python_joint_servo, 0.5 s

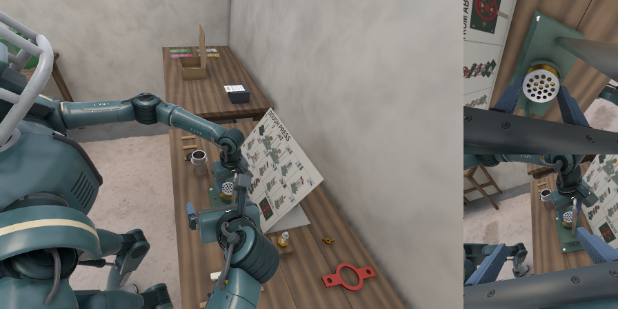R joints 43 92 -33 123 -41 58 -49, 369 -231 319, 21 81 -55, 95 -30 -7, 110. L joints 86 -6 -93 56 -92 86 -38, 515 -76 129, 0 1 -100, -99 17 0, 55. Torso joints 324. Base. Camera 209 -491 749, 44 60 -67, 83 -56 5
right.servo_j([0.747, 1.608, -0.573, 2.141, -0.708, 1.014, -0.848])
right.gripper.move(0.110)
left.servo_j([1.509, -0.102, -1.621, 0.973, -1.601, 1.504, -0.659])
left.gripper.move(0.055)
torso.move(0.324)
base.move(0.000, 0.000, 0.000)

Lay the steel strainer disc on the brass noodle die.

left.servo_j([1.465, -0.107, -1.646, 0.965, -1.624, 1.463, -0.657])
left.gripper.move(0.045)
